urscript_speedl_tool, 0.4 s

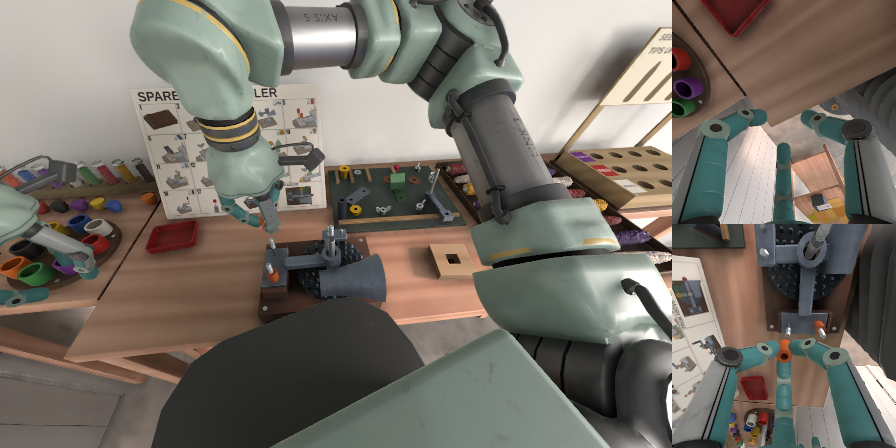R -119 271 261, -2 100 9, -41 7 -91, 12, tips 0 -14 146, 13 7 146, -12 7 146. L -385 281 164, -1 100 1, 99 1 11, 45, tips 0 30 146, 27 -15 147, -26 -16 146. Base. Head -22 47. Camera 429, 0 73 68, 100 0 0

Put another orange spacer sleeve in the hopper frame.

speedl(in_tool([0.001, 0.001, 0.003, 0.00, 0.00, 0.00]), a=5) # right
rq_move(255) # right
set_thumb([0.000, 0.000, 0.000]) # right
set_index([0.000, 0.000, 0.000]) # right
set_middle([0.000, 0.000, 0.000]) # right
speedl(in_tool([0.001, 0.001, 0.000, 0.00, 0.00, 0.00]), a=5) # left
rq_move(174) # left
set_thumb([0.000, 0.000, 0.000]) # left
set_index([0.000, 0.000, 0.000]) # left
set_middle([0.000, 0.000, 0.000]) # left
set_base([0.000, 0.000, 0.000])
set_head([0.00, 0.00])
